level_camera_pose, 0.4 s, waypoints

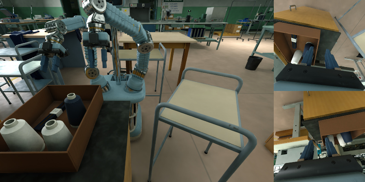R -407 218 537, 0 70 -71, 100 0 0, 40. L -159 181 489, 0 93 -37, 100 0 0, 40. Camera 359, 0 53 85, 100 0 0
R398554384500570429600500500040 L460545372500593463600500500040

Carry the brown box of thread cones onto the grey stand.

R399556380500564423600500500040 L458547365500591459600500500040
